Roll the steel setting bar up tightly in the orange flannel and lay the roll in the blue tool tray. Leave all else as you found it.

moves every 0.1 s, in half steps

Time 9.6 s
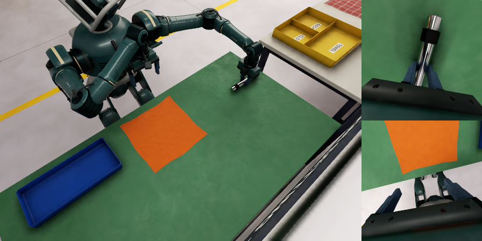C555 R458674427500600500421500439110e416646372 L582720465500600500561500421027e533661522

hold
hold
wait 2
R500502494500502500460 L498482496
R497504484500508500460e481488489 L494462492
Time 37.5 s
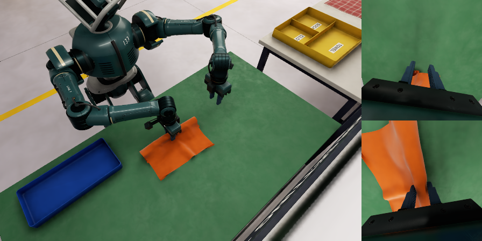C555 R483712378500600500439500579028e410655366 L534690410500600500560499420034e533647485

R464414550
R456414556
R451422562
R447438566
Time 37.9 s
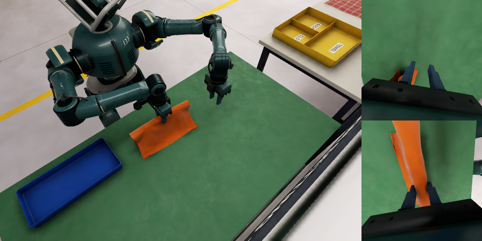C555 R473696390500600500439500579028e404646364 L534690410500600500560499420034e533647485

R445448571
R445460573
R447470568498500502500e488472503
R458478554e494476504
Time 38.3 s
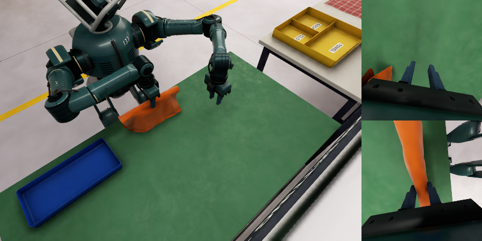C555 R462689405500600500439500579028e400640364 L534690410500600500560499420034e533647485

R474486535e496486502
R487490517e496492500
Re498496500
hold
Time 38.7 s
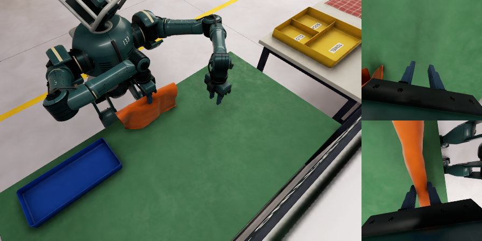C555 R459688408500600500439500579028e400638364 L534690410500600500560499420034e533647485

hold
R508502492
R517508479
R528520463
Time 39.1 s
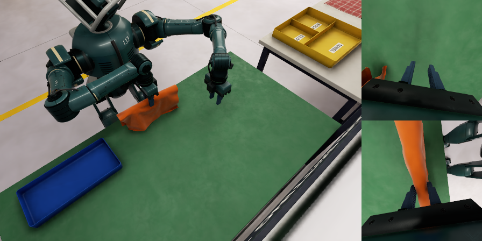C555 R462690405500600500439500579028e400639364 L534690410500600500560499420034e533647485

R540528450
R546536444
R545542442500500498500
R545546442
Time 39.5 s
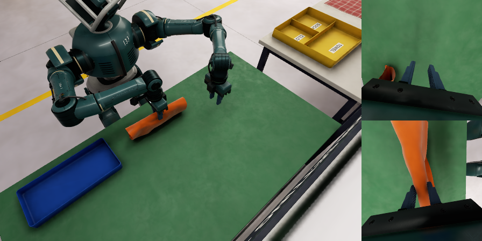C555 R471700393500600500439500579028e403646363 L534690410500600500560499420034e533647485

R545544442
R545544442
R543544442
R542540446
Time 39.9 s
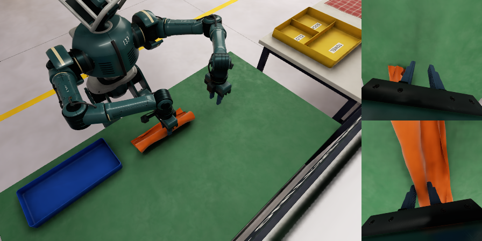C555 R481712380500600500439500579028e408653365 L534690410500600500560499420034e533647485

R540534450
R536528454
R532522458502500498500
R528514465
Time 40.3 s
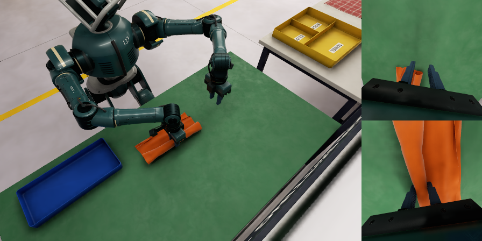C555 R489719370500600501439500579028e413658368 L534690410500600500560499420034e533647485

R525510471
R517504479
R509498488
R504494496
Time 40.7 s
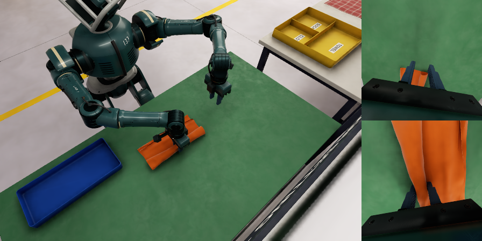C555 R492721366500600501439500579028e417660371 L534690410500600500560499420034e533647485

hold
R500494500
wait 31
R500498500498500500520
hold
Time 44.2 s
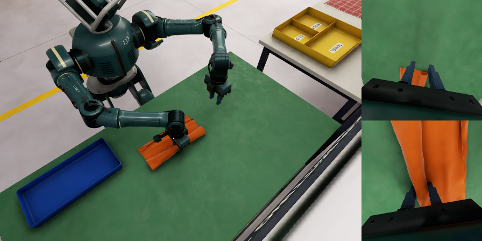C555 R492721366500600500439501579034e418660371 L534690410500600500560499420034e533647485

hold
hold
R498504500
hold
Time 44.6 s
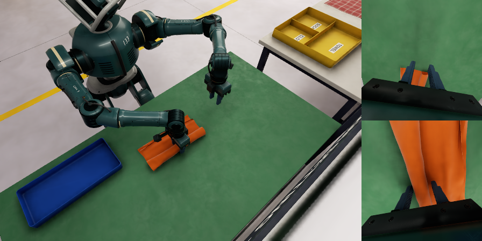C555 R492721366500600500439501579048e418660371 L534690410500600500560499420034e533647485

R498500500
R500496500
R500486500
R500470500
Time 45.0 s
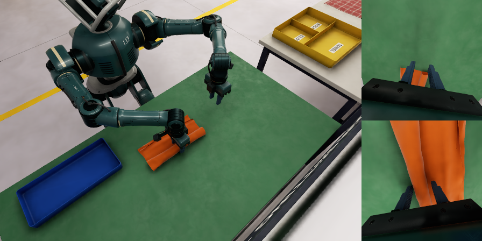C555 R492719366500600500439500579048e417659371 L534690410500600500560499420034e533647485

R492456498
R478448495
R457454490 L498500500
R435464483 L494504500
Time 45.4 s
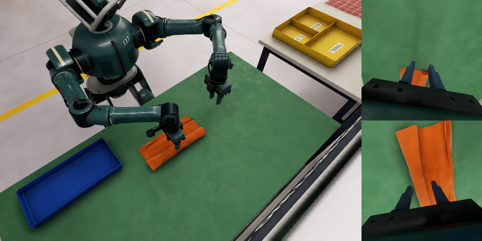C555 R485709364501600499439501579048e412654368 L534690410500600500560499420034e533647485

R419478480 L482512499
R413490484e416486460 L464524498
R413498488 L446536496
R414506492 L430548495
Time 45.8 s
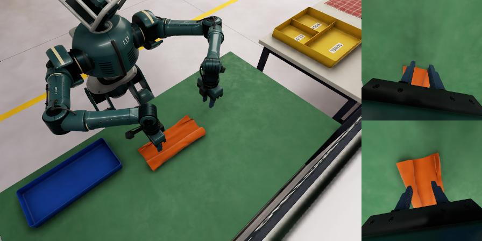C555 R467707361501600499439501579048e394651359 L524696410501600500561499420034e533649484

R418512494 L422552496
R422512494 L422550496
R434510495 L434544497e495510478
R452508498 L452532496e495504482
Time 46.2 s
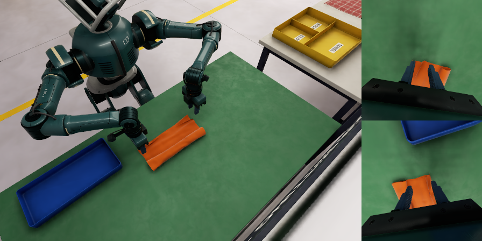C555 R451709360501600500439501579048e378652355 L509706409501600500560499420034e532652481

R472504499 L472518499
L488508501
L498502500
R500500500
hold
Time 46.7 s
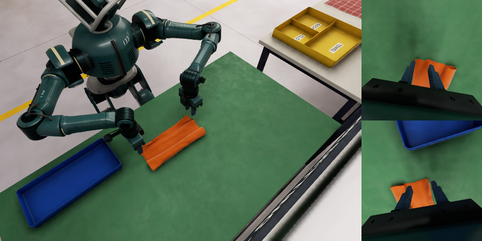C555 R448709360500600500439500579048e374652354 L507708409500600500561500420034e532653479

hold
R502506502500500500486 L498506498
R504516506 L492514498
R507528512 L486526499
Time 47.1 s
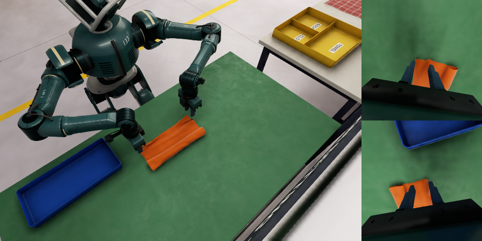C555 R449711361500600500439500579034e375653354 L505710408500600500561500420034e532653479

R507536516 L482536497
R507538514 L482540499
R505538512 L486538499
R502532508 L490534498
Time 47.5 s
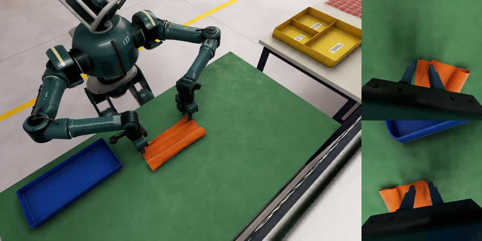C555 R450720364500600500439500579034e377657354 L502719408500600500561500420034e532657477

R502524504 L496524500
R502516502 L498516500
R500510500 L500510500
R500506500 L500510502
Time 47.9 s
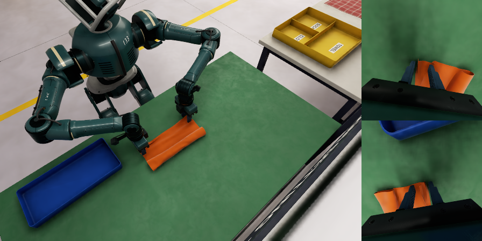C555 R450722365500600500439500579034e377658354 L502720408501600499561499421034e532659477

hold
hold
R506504492500500502466 L506508494502500502466
R511504483 L511506485
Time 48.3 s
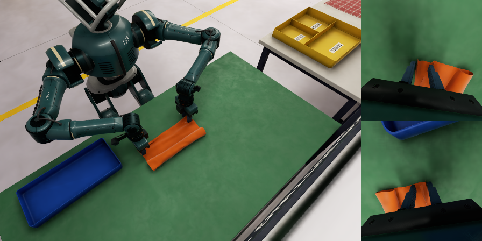C555 R451722364500600499439501579025e378658354 L502720407501600499561499421028e532659476

R511504483 L513506485
R508504490502500500500 L510506490
R504504494
hold
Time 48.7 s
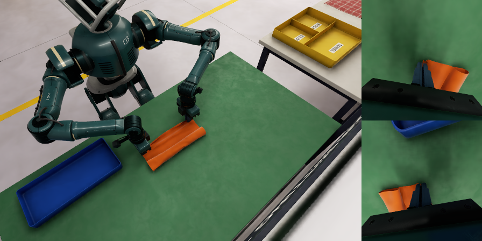C555 R453722361500600500439500579003e379659354 L504720405500600499561499421002e531659475

hold
hold
R500496498 L502498502
R502486498 L504486500
R504470494 L508468496
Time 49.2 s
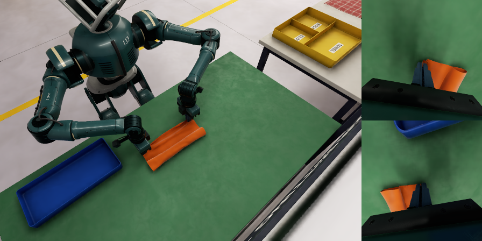C555 R453720361500600500439500579003e379658355 L504718405500600500561500421002e531658475

R508456492 L510452490
R511450485 L513446481
R515452479 L517448475
R521456471 L523452469
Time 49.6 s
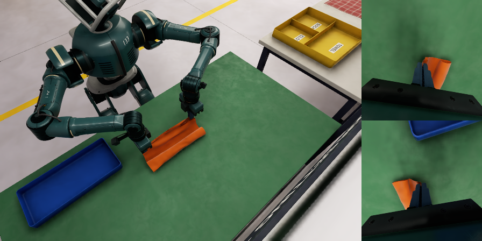C555 R456710357500600500439500579003e381654355 L508707400500600500561500421002e530654473

R525464469e524478507 L528460463
R528474465 L532470457
R530484461 L534482454
R532496458 L538496452
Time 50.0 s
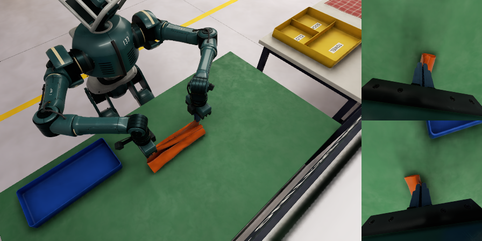C555 R462705349500600500439500579003e387651357 L515701391500600500561500420002e527651466

R532508458 L536510454500500498500
R528520463 L532526458
R525530469 L528536463
R519536477 L521544473
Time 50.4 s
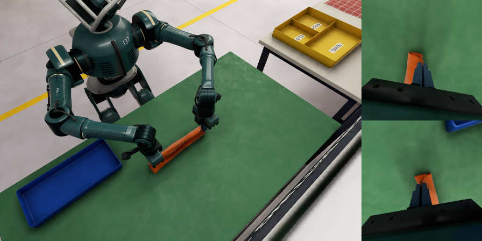C555 R468710342500600500439500579003e395653359 L521707382500600500561500421002e522654458

R511536485 L513546485
R504530494 L506538494
R502520498 L502526498
L500512500
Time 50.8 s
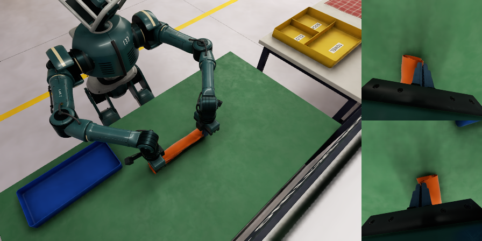C555 R469715340500600500439500579003e397656359 L523714381500600500561500421002e521658456

hold
hold
R498500500
hold
R500500500
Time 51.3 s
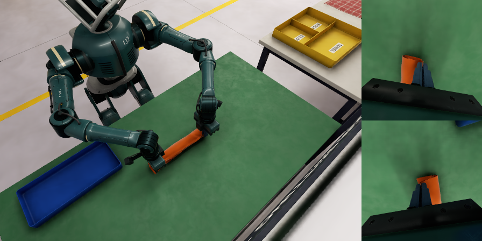C555 R469715340500600500439500579003e397657359 L523715381500600500561500421002e521658456

R500500500500500500540 L500500500500500500532
R502502500500500500540 L500502498
R502504498500500500540 L502502496
R506506494500500500540 L506504494
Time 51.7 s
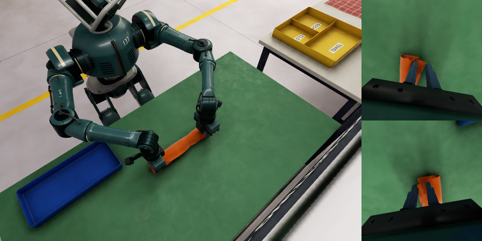C555 R469716340500600500439500579027e397657359 L523715380500600500561500421027e521658456

R508508490500500500535 L508504492
R513510485 L511506485
R515508481 L513506479
R517502479 L515500479
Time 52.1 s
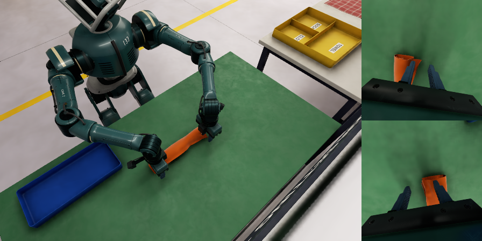C555 R471718337500600500439500579062e401658361 L525716377500600500561500421034e518659452

R515494479 L515492479
R513478485 L513476485
R512462489 L512460493
R514454501498500498500 L515450511498500498500
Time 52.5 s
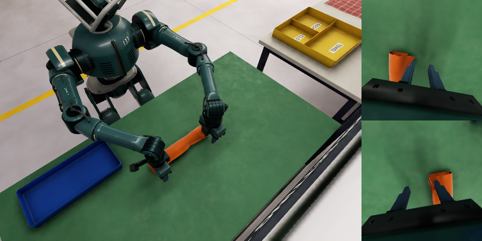C555 R474713333500600500439500579062e406656364 L528711374500600500561500421034e514657449

R519458511496500496500 L518450535498500498500
R521466523496500496500 L523454559496500496500
R525474531494500496500 L525458575494500496500
R528482539494500496500 L524462581494500496500e552472596
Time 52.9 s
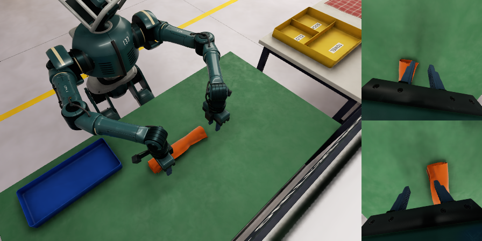C555 R479705338503600497439504579062e407652365 L533701386503600496560495420034e525652463

R530486547496500496500 L522464581496500498500e542478590
R531492561 L511468574e529484573
R533500573502500502500 L503470564504500504500
R536508580506500506500 L497474556508498506500
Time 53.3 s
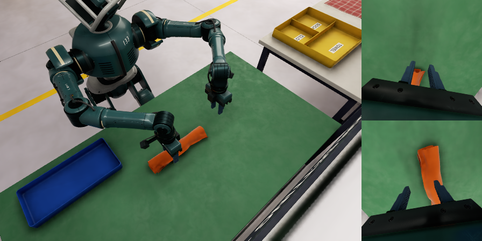C555 R486704351504600495439506579062e411651367 L535694402504600495560494420034e531648479

R534508581508500506500 L494476546508498506500
R527508567506500504500 L494482534506500504500
R518504545504500502500 L493488524504500504500
R509504522502500502500 L497494512
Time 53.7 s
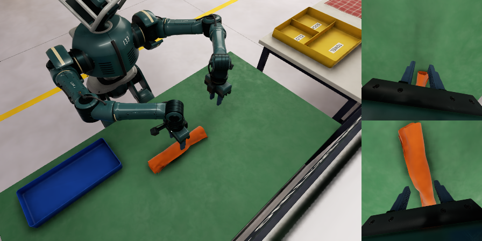C555 R492705365501600499439501579062e417652372 L534690410501600499561499421034e533646485

R502502508
hold
hold
R500508498
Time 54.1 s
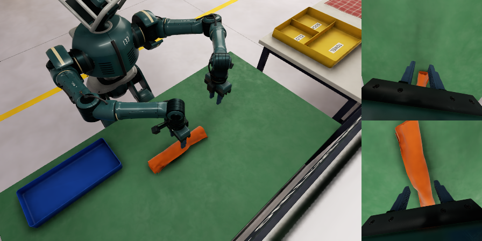C555 R492705366500600500439500580062e418652372 L534689410500600500561500421034e533646485

R500518498
R500530498
R500538500
R500542500
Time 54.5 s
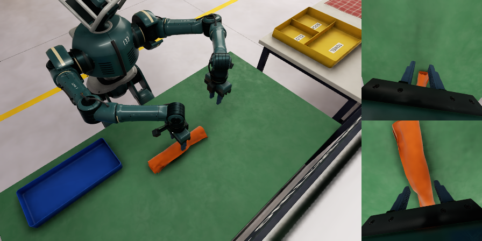C555 R492711366500600500439500579062e418655372 L534689410500600500561500421034e533646485

R500542500
R500538500
R500532500
R502522500
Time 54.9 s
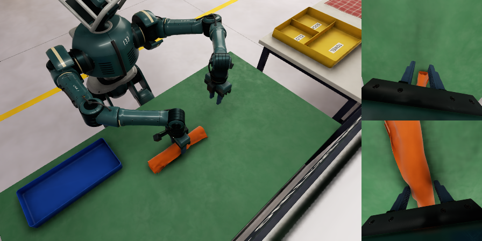C555 R492719366500600500439500579062e418659372 L534689410500600500561500421034e533646485

R502514500
R500506500
hold
hold
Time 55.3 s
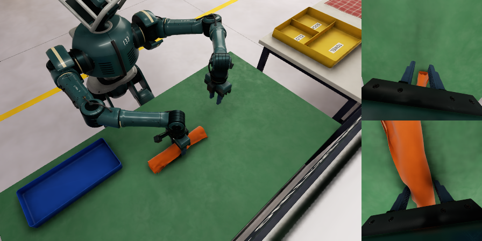C555 R492721366500600500439500579062e418660372 L534689410500600500561500421034e533646485

hold
R500500500500500500460
R500500500500500500460
R500500500500500500460
R500500500500500500490
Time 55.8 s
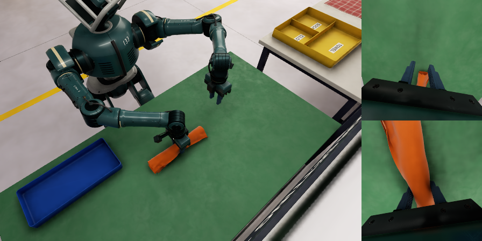C555 R492721366500600500439500579037e418660372 L534689410500600500561500421034e533646485

R500500500500500500490
R500500500500500500490
R500500500500500500490
R500500500500500500490
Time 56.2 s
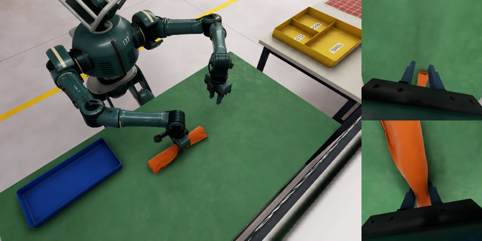C555 R492721366500600500439500579030e418660372 L534689410500600500561500421034e533646485

R500500498500500500490
R500500498500500500490
R500500500500500500490
R500500500500500500490
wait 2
R492484496
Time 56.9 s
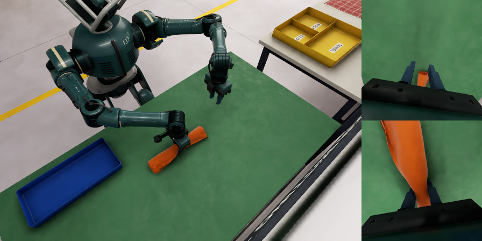C555 R492721366500600500439500579029e418660372 L534689410500600500561500421034e533646485

R482466493
R461442486
R441424483
R419416476 L498498502
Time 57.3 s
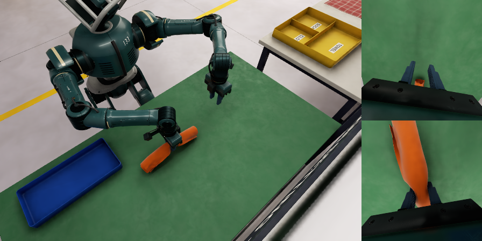C555 R482710362500600500439500579029e410655366 L534689410500600500561500421034e533646485

R405430472500498500500
R392448465e392472459
R390464465500498500500e392482467
R386472465e389488475
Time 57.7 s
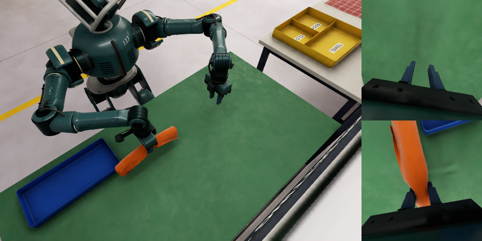C555 R459700355500600500438500579029e387649357 L534689410500600500561500421034e533646485

R386478467500498500500e389492485
R386484465e388496493
R384488463e388502501
R382492463500498502500e394510507
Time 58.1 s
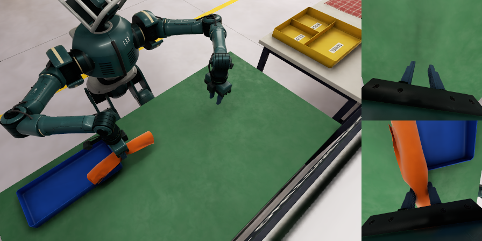C555 R434699347500600500437500578029e363649355 L534689410500600500561500421034e533646485

R386496463e399512515
R386498463e401512523
R384502463e401512531
R384504465498498500500
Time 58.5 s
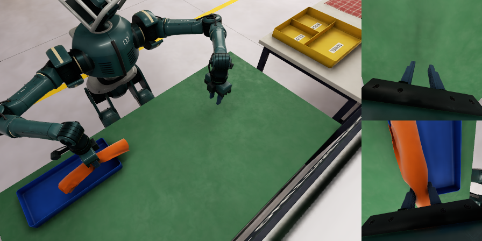C555 R409700339500600500437500578029e340652359 L534689410500600500561500421034e533646485

R388508467
R392516467
R407518470
R429516477
